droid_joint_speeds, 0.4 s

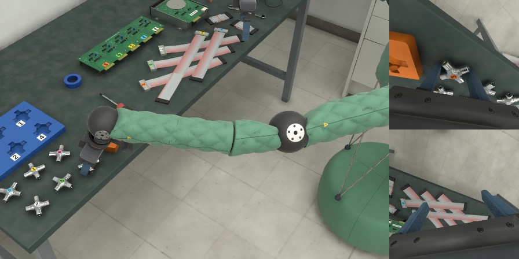R joints 107 30 -86 105 107 -98 76, 699 -9 212, 0 0 -100, 0 100 0, 110. L joints 81 20 -41 27 51 -79 -17, 1166 420 16, 36 -10 -93, 27 96 0, 53. Torso joints 456. Camera 845 1278 1059, 1 -69 -72, -100 -2 0

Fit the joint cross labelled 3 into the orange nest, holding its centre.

[0.00, 0.00, 0.00, 0.00, 0.00, 0.00, 0.00, 0.00, 0.01, -0.01, 0.00, -0.02, 0.00, 0.00, -0.01, 0.71, 0.000]
